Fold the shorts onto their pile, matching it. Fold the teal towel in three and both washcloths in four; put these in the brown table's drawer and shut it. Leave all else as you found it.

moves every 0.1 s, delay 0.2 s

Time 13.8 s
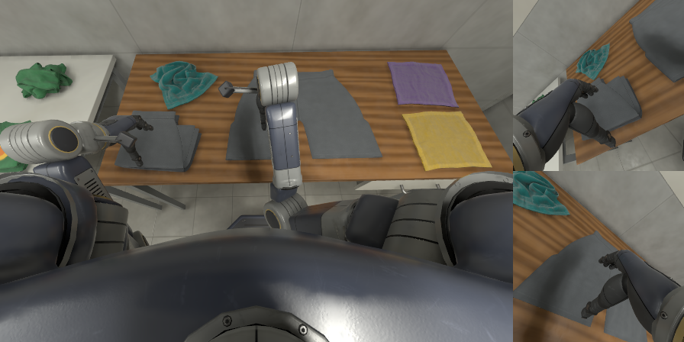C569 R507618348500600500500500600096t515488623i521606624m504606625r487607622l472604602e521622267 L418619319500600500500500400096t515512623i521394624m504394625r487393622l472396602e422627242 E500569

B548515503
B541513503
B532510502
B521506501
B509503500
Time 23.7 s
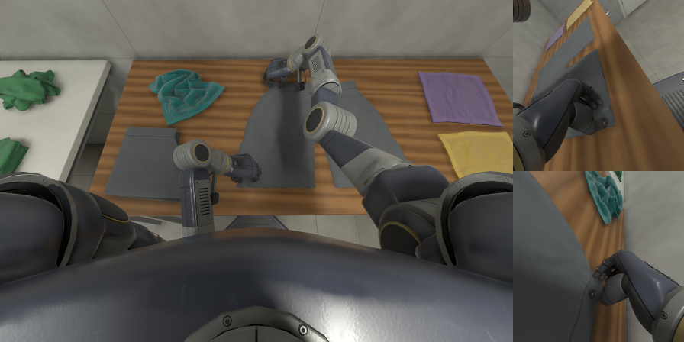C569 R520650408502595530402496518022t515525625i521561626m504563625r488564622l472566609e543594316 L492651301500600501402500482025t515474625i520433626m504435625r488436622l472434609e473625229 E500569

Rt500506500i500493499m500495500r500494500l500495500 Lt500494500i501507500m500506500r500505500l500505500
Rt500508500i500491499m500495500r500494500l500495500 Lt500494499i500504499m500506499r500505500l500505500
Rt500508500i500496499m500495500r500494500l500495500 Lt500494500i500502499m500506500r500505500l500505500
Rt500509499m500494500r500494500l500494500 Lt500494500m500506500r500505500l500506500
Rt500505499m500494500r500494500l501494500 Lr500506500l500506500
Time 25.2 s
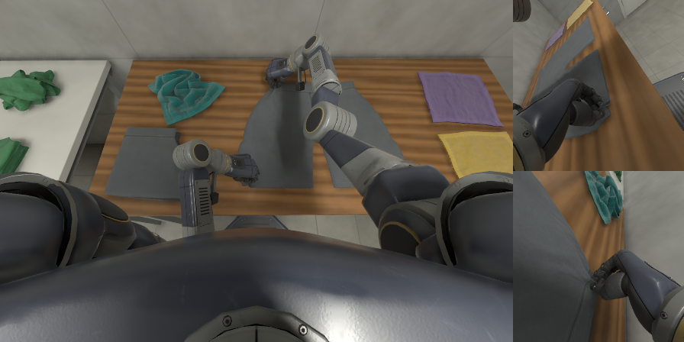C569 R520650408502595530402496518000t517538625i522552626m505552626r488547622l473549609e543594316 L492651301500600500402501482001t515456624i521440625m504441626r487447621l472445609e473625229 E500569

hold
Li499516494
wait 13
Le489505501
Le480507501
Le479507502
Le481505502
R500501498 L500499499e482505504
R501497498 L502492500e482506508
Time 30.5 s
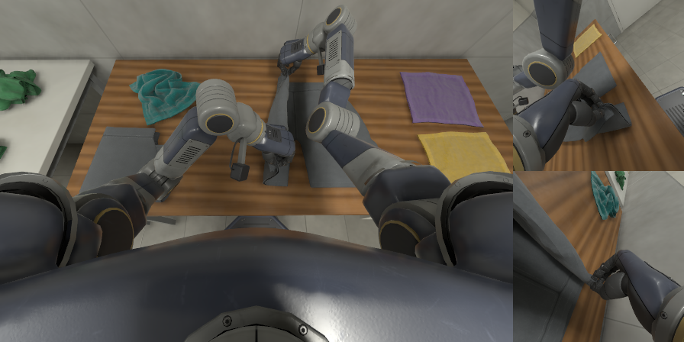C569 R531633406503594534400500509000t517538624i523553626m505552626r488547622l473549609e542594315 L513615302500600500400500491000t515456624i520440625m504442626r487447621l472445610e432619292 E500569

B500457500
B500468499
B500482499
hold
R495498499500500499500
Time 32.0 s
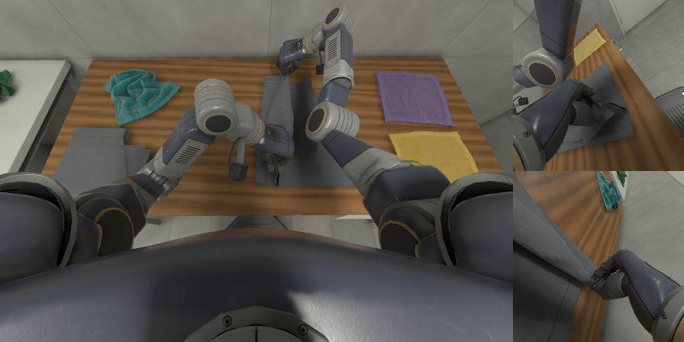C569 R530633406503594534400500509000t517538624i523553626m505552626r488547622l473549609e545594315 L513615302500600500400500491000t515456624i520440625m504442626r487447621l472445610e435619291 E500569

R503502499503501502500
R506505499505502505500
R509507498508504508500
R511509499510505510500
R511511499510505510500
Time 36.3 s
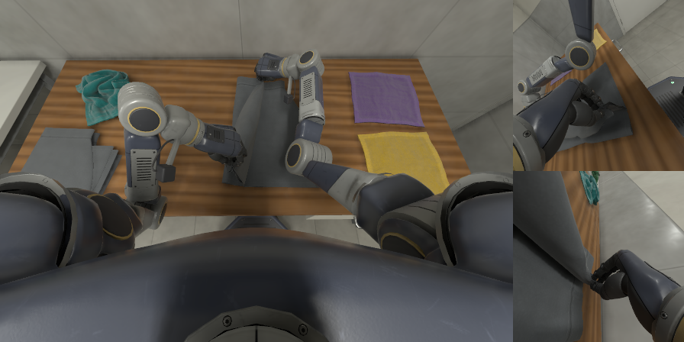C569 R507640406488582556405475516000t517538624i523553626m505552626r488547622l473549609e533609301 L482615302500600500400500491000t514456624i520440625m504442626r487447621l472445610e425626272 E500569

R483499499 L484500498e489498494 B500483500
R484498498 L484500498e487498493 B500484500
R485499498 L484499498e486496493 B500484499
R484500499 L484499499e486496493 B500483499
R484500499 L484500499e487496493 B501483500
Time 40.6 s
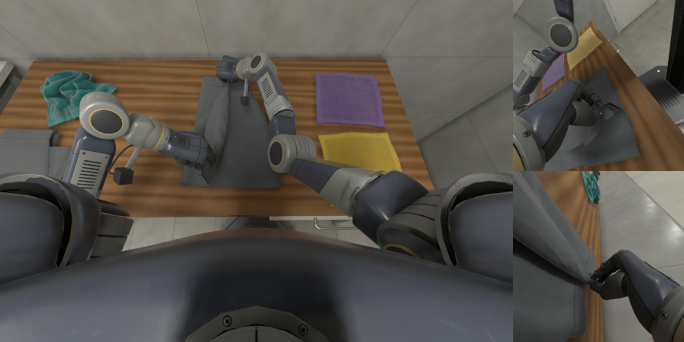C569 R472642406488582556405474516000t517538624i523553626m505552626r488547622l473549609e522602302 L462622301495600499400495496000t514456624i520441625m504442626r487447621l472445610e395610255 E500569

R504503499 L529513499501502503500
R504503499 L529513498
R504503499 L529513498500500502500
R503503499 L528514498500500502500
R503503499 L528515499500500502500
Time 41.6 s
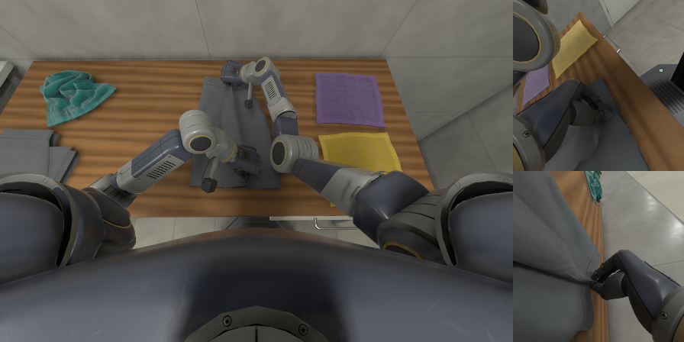C569 R475646406488582556405474516000t517538624i523553626m505552626r488547622l473549609e524603302 L493638301485599500401485500000t514456624i520441625m504442626r487447621l472445610e409615278 E500569

R502501499 L520513498500500501500
R502501499 L516510498
R502501499 L512507498
L507504498500500500500
hold
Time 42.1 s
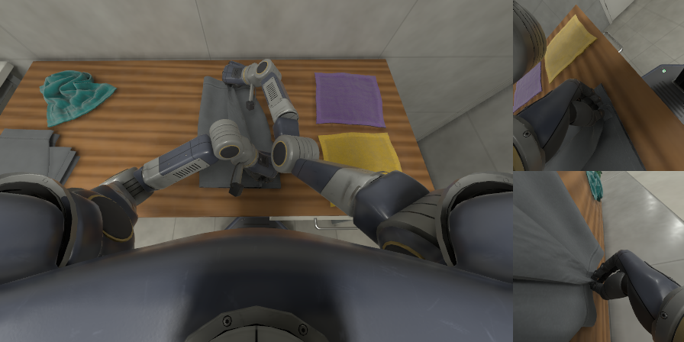C569 R476647406488582556405474516000t517538624i523553626m505552626r488547622l473549609e524604301 L504646300483598500402483500000t514456624i520441625m504442625r487447621l472445610e418617284 E500569

hold
hold
R502499499t502529486i497484492m500492495r500503500l499502500 L502499499t504475487i500513495m500508496r500498501l500498500
R504499499t500510495i498502499m499505498r499511501l497511501 L504500499t502494496i500502499m500498499r500490501l499490501
R505499499t498487500i499516500m499516499r499520501l498524501 L504500498t501518501i501489500m500488500r500483501l499483500
R505500499t497478501i497520500m500522501r500522500l500525500 L504500498t501525501i501485500m500488500r500481500l500484500
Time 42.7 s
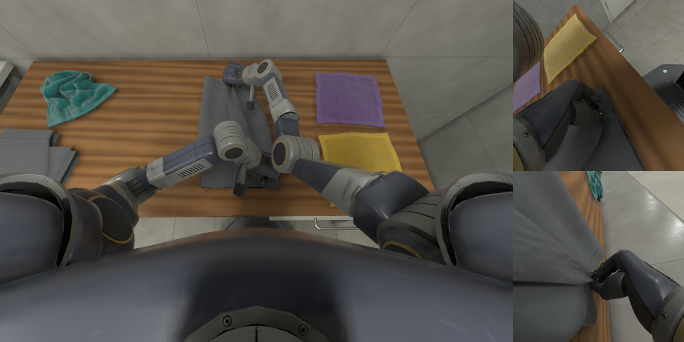C569 R476647406488582556405474516000t518539624i525553626m504552626r488548622l472550609e524604301 L506647300482598500402482499000t514456624i520440625m504442625r487446622l472444610e419617285 E500569

R504500499t498475501i498520499m500518500r501515499l502517499 L504500499t500529501i501484500m500484500
R504499499t499486500i497516498r501508499 L504500500501500500500t500515500i500492500m500492500r500493499l501493499
R504499499t500496500i497510498r500506499l501503499 L503500500t500505500
R504500499i499503499m500501500 L503500500t500499500
R504499499i501497501r500503500 L504500499
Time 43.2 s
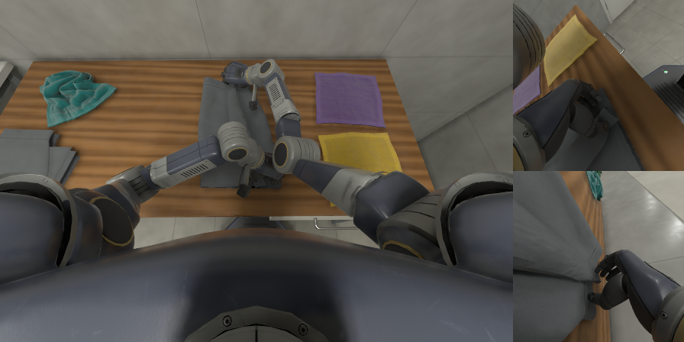C569 R479647406488582556405474516044t515517624i520578625m504575625r488572622l472576610e525605301 L508647300483598500402483500044t515483624i521424625m504425625r487425622l472425609e421618286 E500569

R505499499t500501500i502495501 L505501499l500499500
R505499499t500503500i501501501r500498500l500498500 L504501499
R504499499t501508499i501500500m500499500r500497500l500497500 L504500499
R504499499t501512499i500498500m500497500 L504500499
R504499499t501509499r500498500l500498500 L504500499
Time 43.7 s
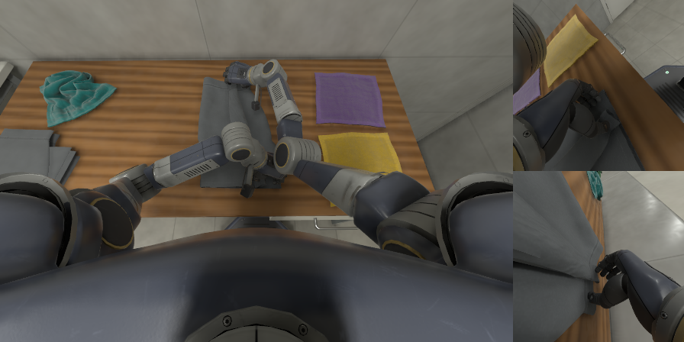C569 R481647406488582556405474516042t515519624i521578625m504576625r487575622l472577609e526605301 L509647300483598500402483500042t515482624i521424625m504425625r487424621l472422609e422618287 E500569

Rt500504500r500498500l500498500
Ri500498500m500497500r500496500l500496500 L501500499
Rt499490501i500500501m500502500r500504500l500504500
Ri500501500m500503500
Ri500501500r500505500
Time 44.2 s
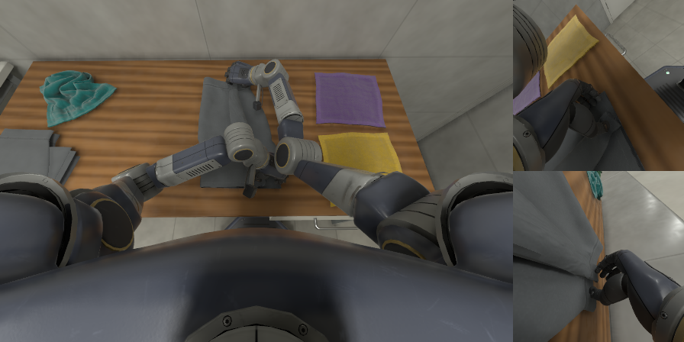C569 R482648407488582556405474516030t516528624i521575625m504572625r487570622l472572609e526606301 L511648300483598500402483500042t515482624i521424625m504425625r487424621l472422609e423618287 E500569

Rt500496500
R500498498500499499500
R497494498498499496500
R493491499496498493500
R490490498495497489500
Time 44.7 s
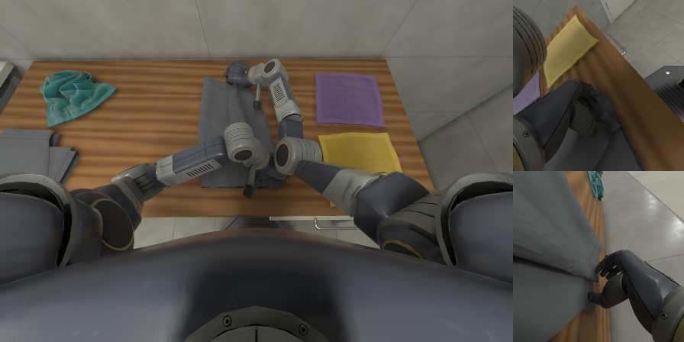C569 R482647406488582555404476516042t515519624i521576625m504575625r487576622l472578609e526606301 L511648300483598500402483500042t515482624i521424625m504425625r487424621l472422609e423618287 E500569

R490491496495497487500
R491493495494497487500
R492495494494497487500
R493497494494497486500
R494500493495497488500
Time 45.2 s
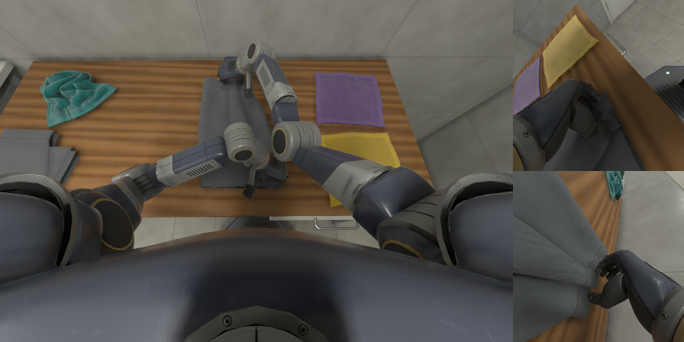C569 R477643405505589546401499512042t515519624i521576625m504575625r487576622l472578609e524597307 L511648300483598500402483500042t515482624i521424625m504425625r487424621l472422609e423618287 E500569

R497503492497498494500
R498507491
R499508492500500500500
R500506494
hold
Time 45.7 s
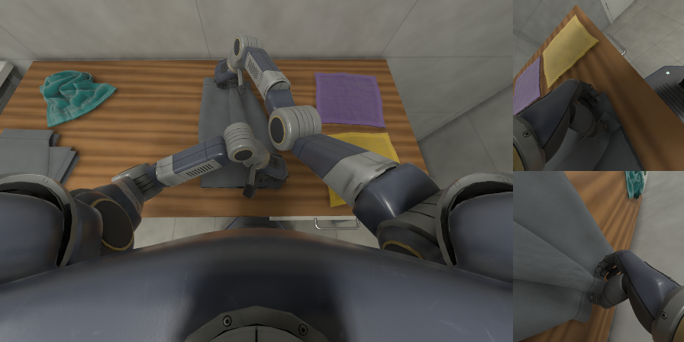C569 R475646401516590541401514508042t515519624i521576625m504575625r487576622l472578609e522589311 L511648300483598500402483500042t515482624i521424625m504425625r487424621l472422609e423618287 E500569

R500500499
hold
hold
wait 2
R501498498
hold
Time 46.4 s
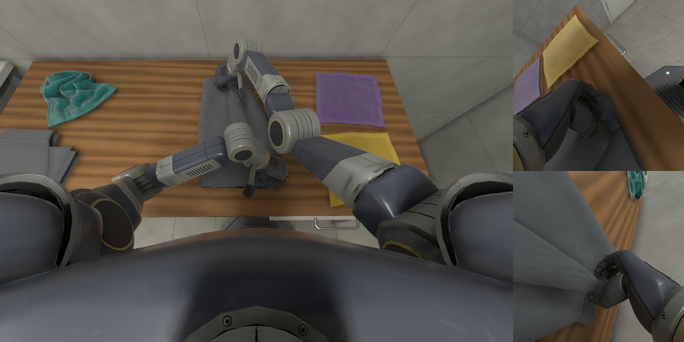C569 R474647401516590541401514508042t515519624i521576625m504575625r487576622l472578609e522590310 L511648300483598500402483500042t515482624i521424625m504425625r487424621l472422609e423618287 E500569

R501499498
hold
hold
R504499498
R508499498
R511500498
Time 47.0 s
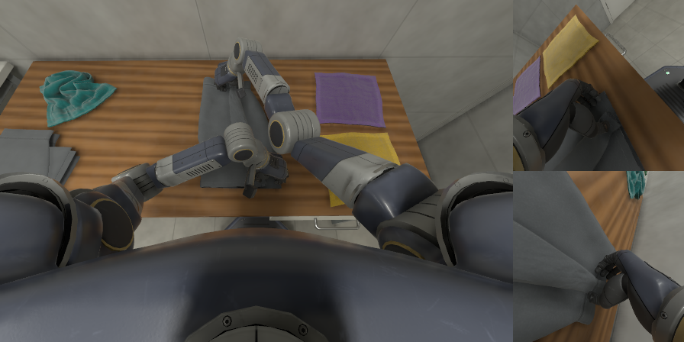C569 R475647400516590541401514508042t515519624i521576625m504575625r487576622l472578609e522591310 L511648300483598500402483500042t515482624i521424625m504425625r487424621l472422609e423618287 E500569

R513499499
R514499499
R514499499
R514499499
R514499499
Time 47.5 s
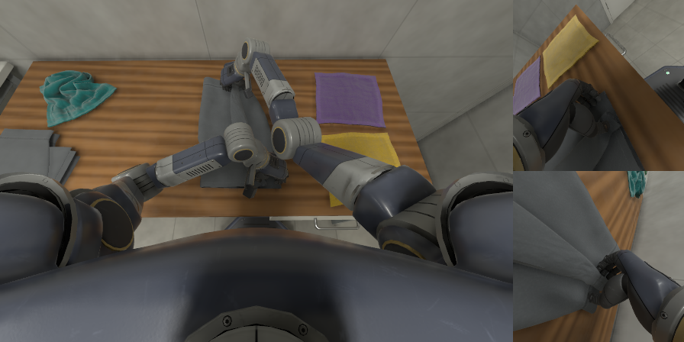C569 R481647400516590541401513508042t515519624i521576625m504575625r487576622l472578609e523595308 L511648300483598500402483500042t515482624i521424625m504425625r487424621l472422609e423618287 E500569

R512499499
R511500498
R509500498
R506499499
hold
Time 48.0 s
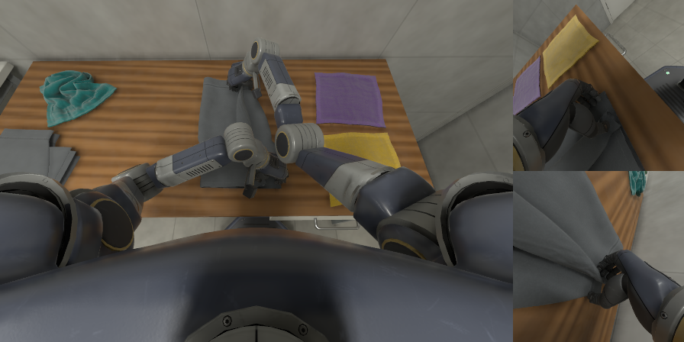C569 R488647400516590541401514508042t515519624i521576625m504575625r487576622l472578609e526599307 L511648300483598500402483500042t515482624i521424625m504425625r487424621l472422609e423618287 E500569

R501499499
R501499499
hold
L500498499t500505500i500496500m500495500r500495500l500495500
R504499498 L497490499500498499500t500513500i500487500m500487500r500486500l500487500
R507499497 L493481499500497497500t500515500i500485500m500485500r500485500l500486499
R509499496 L488474500500495495500i500489500
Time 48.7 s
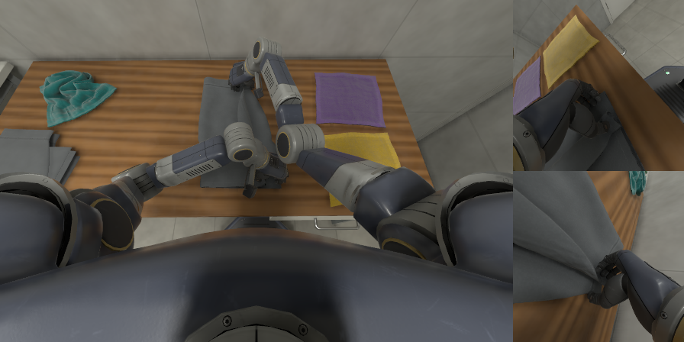C569 R489647400516590541401514508042t515519624i521576625m504575625r487576622l472578609e527599307 L511647300483599500401483499046t515484624i521423625m504422625r487422621l472420609e423618287 E500569

R511499496 L484471500500494494500e485498492
R511499495499500500500 L482477500501491496500
R509500495498500500500 L480484501501488498500
R508499495498500500500 L479488502500487499500
R508499494498501500500i500499500 L478489503500487499500
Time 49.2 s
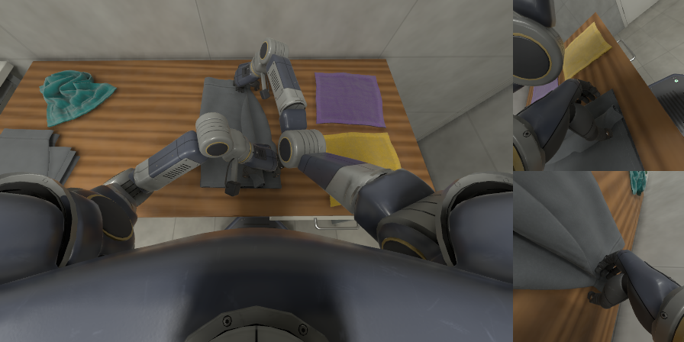C569 R494647399516590540401513508042t515519624i521576625m504575625r487576622l472578609e528602305 L503634301492600499401492486073t515497624i521409625m504409625r487409621l472408608e417617283 E500569

R508499493498501500500 L476490504501487499500
R508500492498500500500 L475491505501487500500
R507499492498500500500 L474491506501487500500
R507499492498500500500 L472492508500487500500
R507499491497500500500 L471492509500487499500
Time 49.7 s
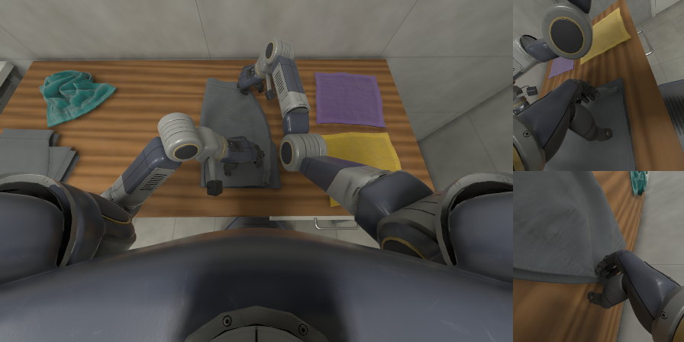C569 R498647395516592537401514508042t515518624i521575625m504575625r487576622l472578609e530604304 L489628304494600499408494461073t515497624i521409625m504409625r487409621l472408608e411619271 E500569

R507499491497501500500 L469493510501487499500
R507499491498501500500e498503496 L468494511501487500500
R506499490498500500500 L467494512501486500500
R505500489498500500500 L465495513501486500500
R505500488498500500500 L464495514501487500500
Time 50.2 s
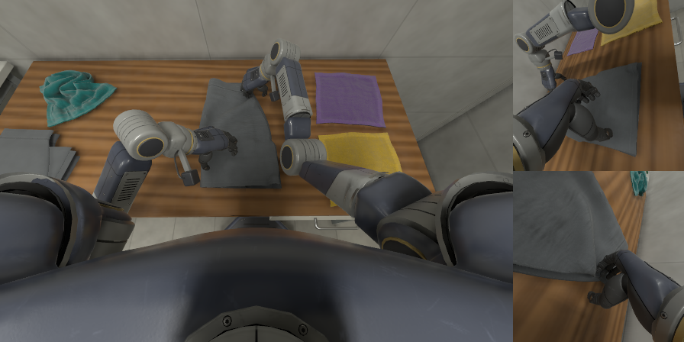C569 R501647391516593532401514508042t515518624i521575625m504575625r487576622l472578609e530607302 L472624310497600499421496439073t515497624i521409625m504409625r487409621l472408608e406619258 E500569

R505499488498500500500i500499500 L462496515500487499500
R504499488497501501500 L461496516500487499500
R503499488 L459497517501487500500e493494490
R503500487498500500500 L459498518501487500500e493494492
R503500487498500500500 L461498516501488499500e495495495
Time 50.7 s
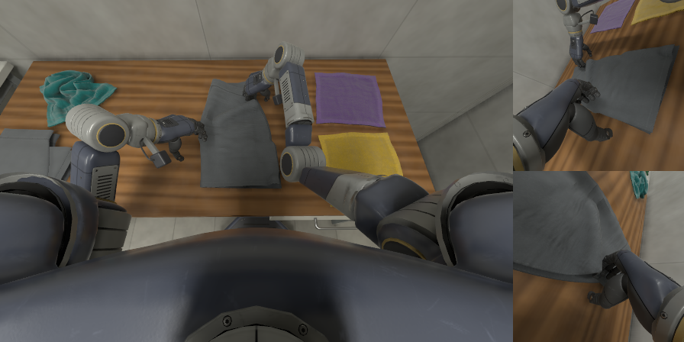C569 R503647385515595528401513509042t515518624i521575625m504575625r487576622l472578609e530610298 L451622319499600499439498421073t515497624i521409625m504409625r487409621l472408608e404618248 E500569

R502499489498500500500 L465498515501489500500e495496497
R501499491498500500500 L473499512501492500500
R501499493 L481500508500494500500
L490500504
R501500498
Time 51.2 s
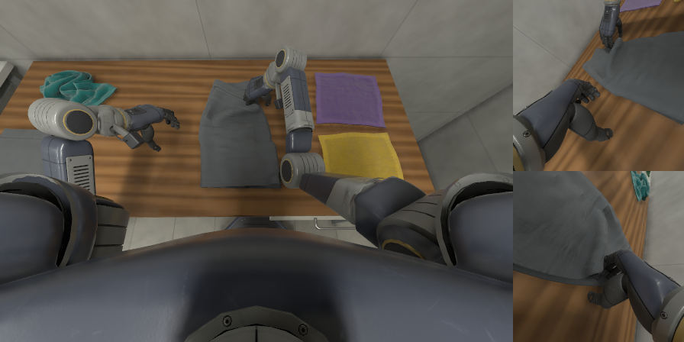C569 R504647379515596525401514508042t515518624i521575625m504575625r487576622l472578609e531613295 L431621327500600500456500410073t515497624i521409625m504409625r487409621l472408608e401615245 E500569

L501499499
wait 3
L502499499
R501500500 L503499499
hold
hold
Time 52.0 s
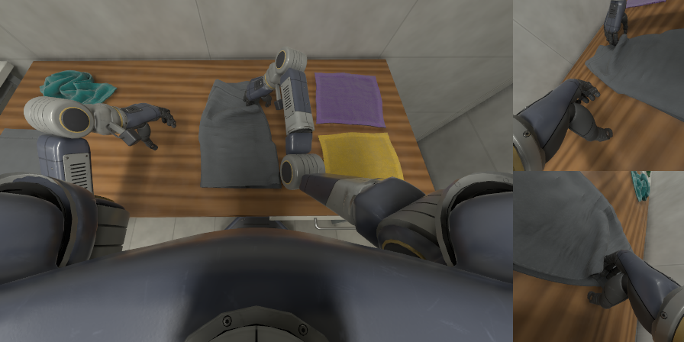C569 R504647378515596525401514508042t515518624i521575625m504575625r487576622l472578609e531614294 L430621328500600500458500409073t515497624i521409625m504409625r487409621l472408608e400615245 E500569

hold
R499499503
R497499508
R496499513
R495499516
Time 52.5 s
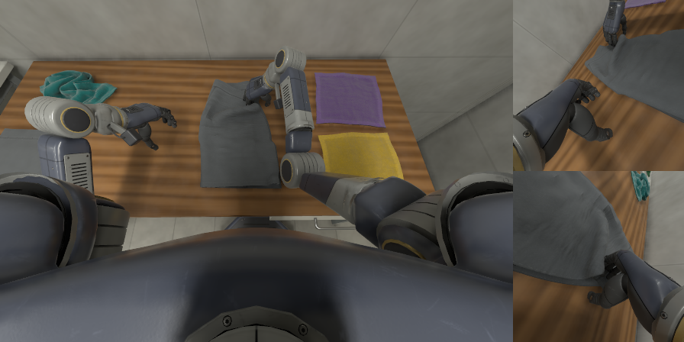C569 R504647380515596525401514508042t515518624i521575625m504575625r487576622l472578609e530613295 L430621328500600500458500409073t515497624i521409625m504409625r487409621l472408608e400615245 E500569

R494499517
R494499517
R494499517
R494499517i500501500
R495499517
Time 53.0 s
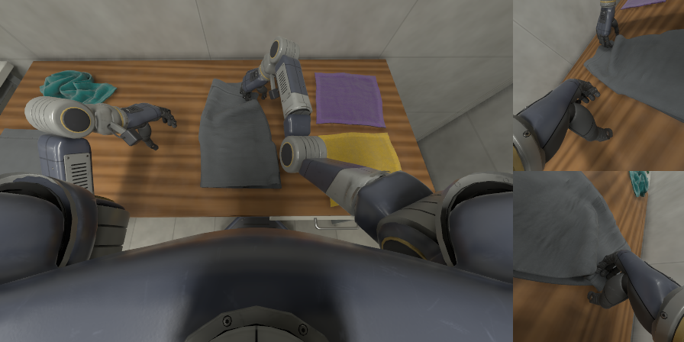C569 R500647389516596525401514508042t515518624i521575625m504575625r487576622l472578609e530606303 L430621328500600500458500409073t515497624i521409625m504409625r487409621l472408608e401615245 E500569

R494499516
R495499514
R496499513
R497499510
R498499506
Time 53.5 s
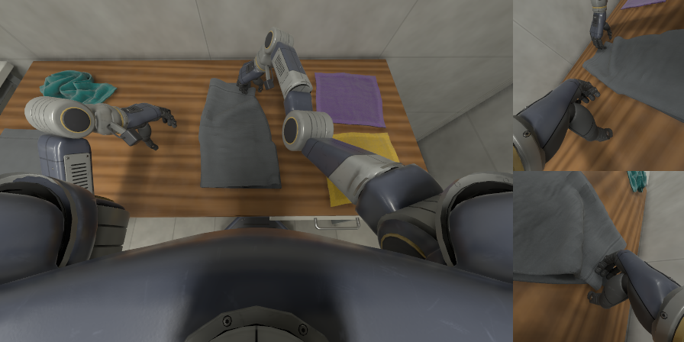C569 R497647399516596525401514508042t515518624i521575625m504575625r487576622l472578609e530594312 L430621328500600500458500409073t515497624i521409625m504409625r487409621l472408608e401615245 E500569

R499499502
hold
hold
hold
hold
hold
